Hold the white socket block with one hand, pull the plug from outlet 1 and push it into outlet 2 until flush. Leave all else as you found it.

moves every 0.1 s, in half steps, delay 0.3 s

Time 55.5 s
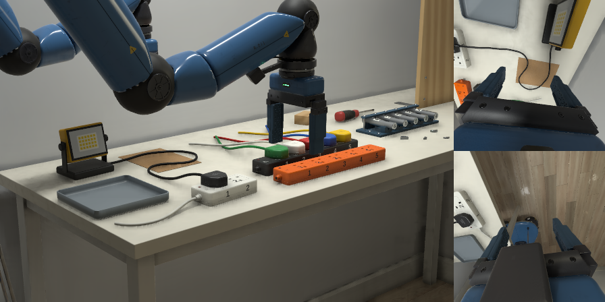C515 R531584581500600500564500423094e468546536 L449579679500600500436500577094e395545626

hold
R492502504502500497500 L505502494497494500500
R482508511505500494500 L513508482494484501500
R471512518510498490500 L520512470492476501500
R464514521512498487500 L526514462489470502500
R460516523511500486500 L530514460487466500500
R458518523511500486492 L530516460487464500465
R457518520514498485500 L530516460487464500500
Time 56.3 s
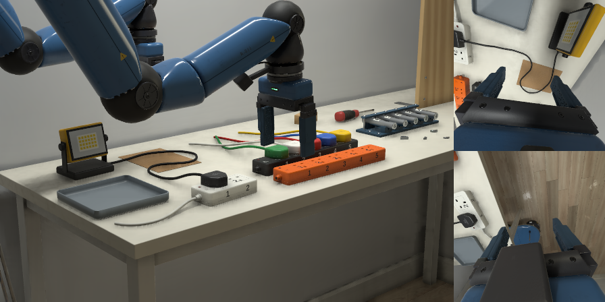C515 R527586584506600505564500424094e464549535 L453582675499600495426503567094e396545626

R457516520514498485500 L532514461487466500500
R457516520514498485500 L532514461487466500500
R457516520514498485500 L530514460487466500500
R457516520512500487500 L530512460487466500500
R457516520512500487500 L533512460487466500500
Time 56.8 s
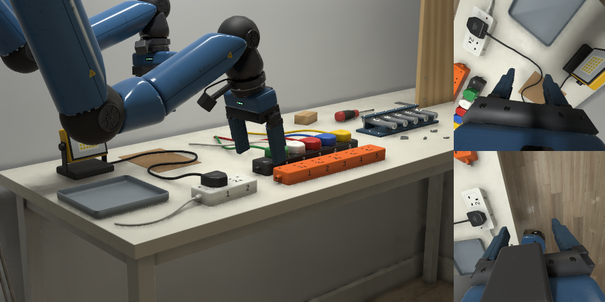C515 R515591590520597517565500424086e449555528 L462586664502599483408509538059e400544624

R457516520512498487500 L532514461487466500500
R459516522514498485500 L532514461488464499500
R459514524514498485500 L532516461487464500500
R459514524512498484500 L532516461487466500500
R461516526514498485500 L533516462487466500500
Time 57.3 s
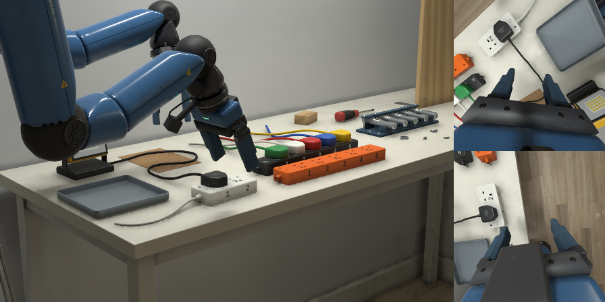C515 R503596596532590529566501425086e437559519 L471590653509596473401511504059e402543622

R462516527512498487500 L533518462487466500500
R465514526512498487500 L532518464487466500500
R466514529514498485500 L532520461487466500500
R467514530514500485500 L532522461488466499500
R470514533512500487500 L532524464488464499500
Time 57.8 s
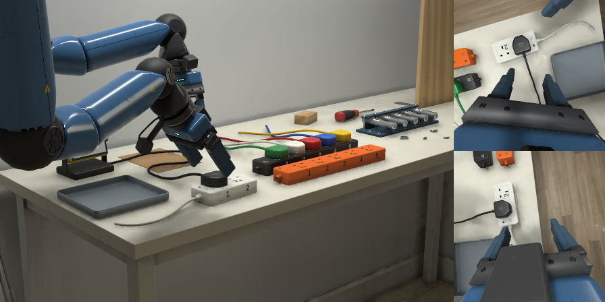C515 R492600603543581540567500426086e429560510 L480595643519592466405508470059e402544619

R473514532512498487500 L531522466487468500500
R477512530510498487500 L527520470489472502500
R484510525507498490500 L522518477491476498500
R489506522508498493500 L517516480494482498500
R493502512 L510508487497488500500
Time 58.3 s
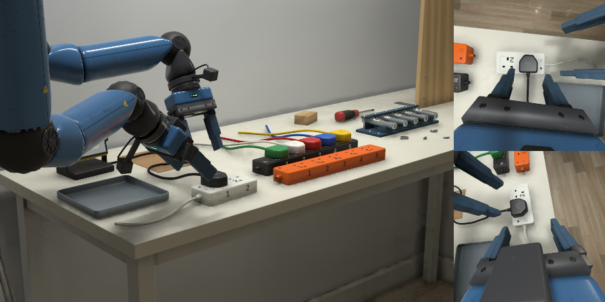C515 R484604611553569549568500426086e428560507 L489601633529588463419502441059e402545615

R496500505501500498500
hold
hold
hold
R501498498
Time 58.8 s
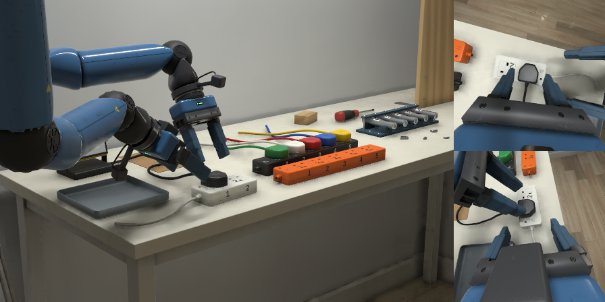C515 R482605615556564552568500427086e428560508 L492604629534587464427500432059e402546613

Re498510499 Le500510500
Re498520499 L500498500e500520500
Re498528499 Le500528500
Re500532500 Le500532500
Re500536500 Le500536500
R502498501e500536500 Le502536501
Re500534503 Le502532501
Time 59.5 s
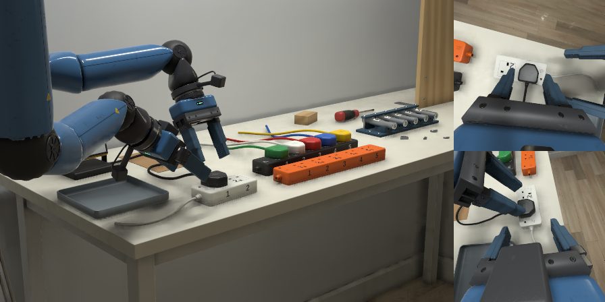C515 R482605615556564552568500427086e428564507 L492604629534587464427500432059e402550613

Re500530503 L500500500e502528501
R500500500e500524500 Le502522501
Re500516500
hold
hold
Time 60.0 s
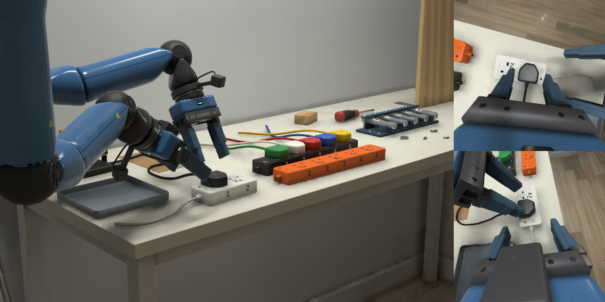C515 R482605615556565552568500427086e428573508 L492604630534587464427500432059e402559613

hold
hold
R516520512 L508514489498500499500
R532540527 L517528480
R540546533 L517536480
R538542533 L512536487
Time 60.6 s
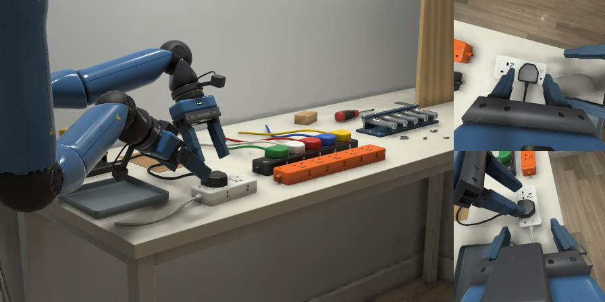C515 R482605615556564552568500427086e428575508 L492604630534587464427500432059e402561614

R530534527 L505532494
R520522517501500498460 L502524497500500500460
R508510509501500498460 L500514497500500500460
R500502503500500500460 L500504497500500500460
R500500500
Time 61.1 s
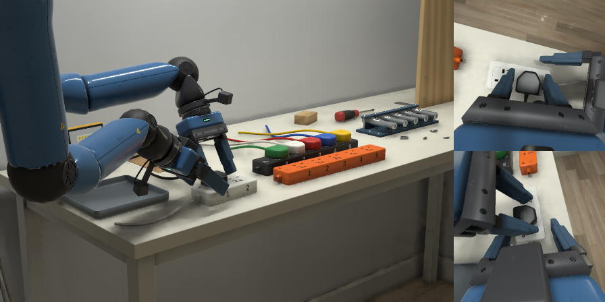C515 R491616623556564552568500427086e432575517 L496613626534586463427500432059e404560612

R500500500500500500460
R500500500500500500490 L500500500500500500460
R500500500500500500490 L500500500500500500490
R500500500500500500490 L500500500500500500490
L500500500500500500490
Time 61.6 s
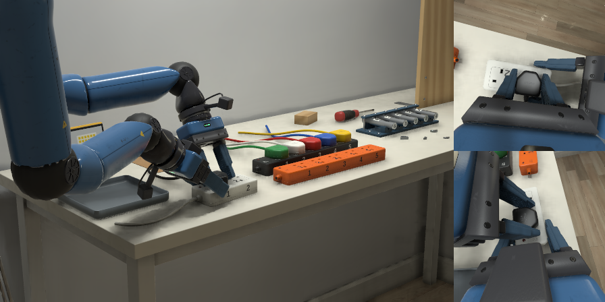C515 R493617625556564552568500427065e432574519 L496614625534586463427500432049e404560612

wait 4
R500510500499500502500 L500496500
R502518501496500505500 L498492499
R502526501495500506500 L498486499
R503532500494500508500 L498482499
R503536500 L498478499
L500474497
R506538499 L500472497
L501472498
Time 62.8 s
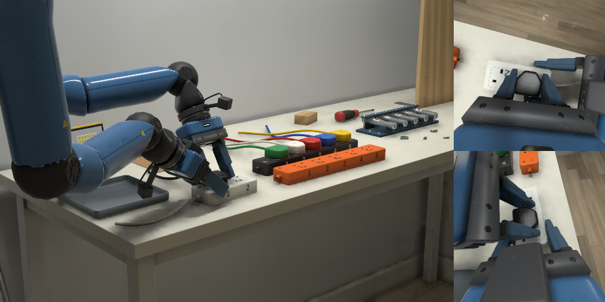C515 R492617625555565552569500427065e432574520 L496614626535587464427501431049e404561612

L501474498
L501480498
hold
R504536498
hold
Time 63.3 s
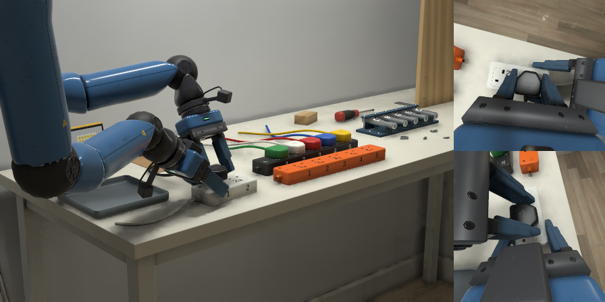C515 R492618625555565552569500427065e433574520 L496610626535587465427501431049e404560612

hold
R502528497 L501492498
R501520496498500503500 L503482500
R501516496 L513480512
R501514496499500502500 L519486524
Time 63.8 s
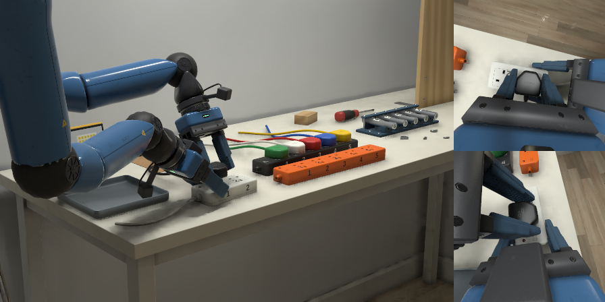C515 R492618625555565552568500427065e433574520 L496609625535586464427501431049e404560612

L530492537
L535500546
L533504542
L524508531
L514504518
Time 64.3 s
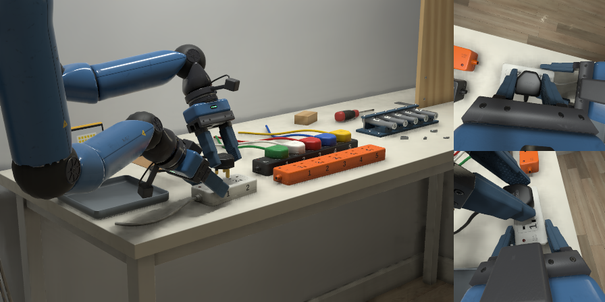C515 R492618625555565552569500427065e433574520 L501606631534586463427500432049e409557616

hold
hold
L500502500
hold
hold
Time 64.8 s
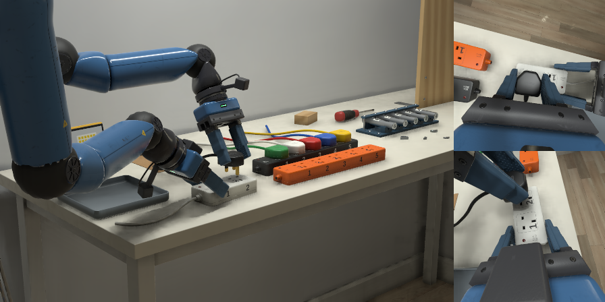C515 R492618625555565552569500427065e433574520 L505607637534586463427500432049e415550621

L503502500
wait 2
L502502501
hold
L502500501
L506500499
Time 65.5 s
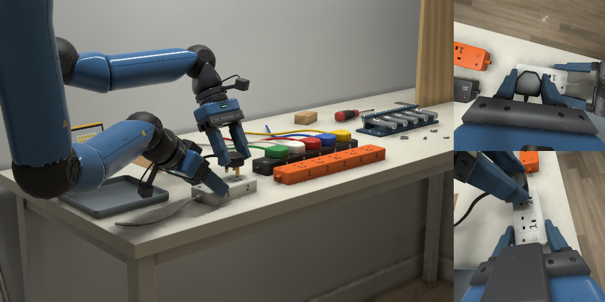C515 R492618625555565552569500427065e433574520 L505607637534586463427500432049e415550621

L509504494
L510508493
L508508496
L503510500
L502514501
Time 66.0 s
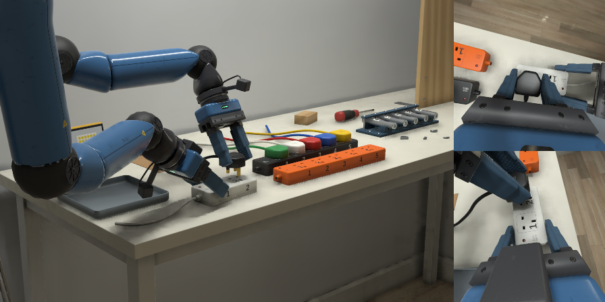C515 R492618625555565552569500427065e433574520 L506608636534586463427500432049e416549621

L500518500
L502522501
L503526500
L503528500
L504534498
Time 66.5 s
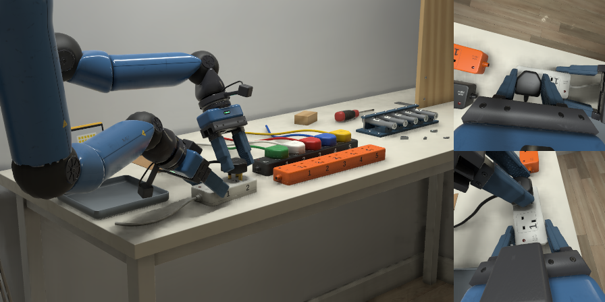C515 R492618625555565552569500427065e433574520 L507610636534586463427499432049e417548621

L504538498
L505542496
L506546495
L505536496
R500514497 L504524498
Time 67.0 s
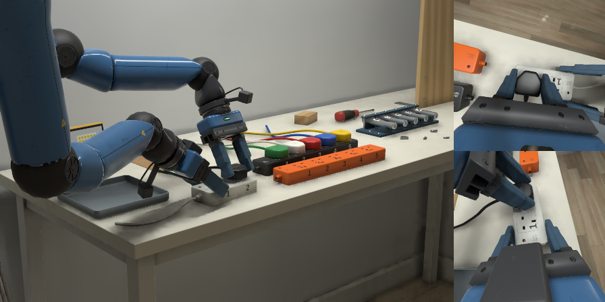C515 R492618625555565552569500427065e433574520 L507614636534586463427499432049e418546622

L502512501
L500502503
R501514496 L500496503
hold
hold
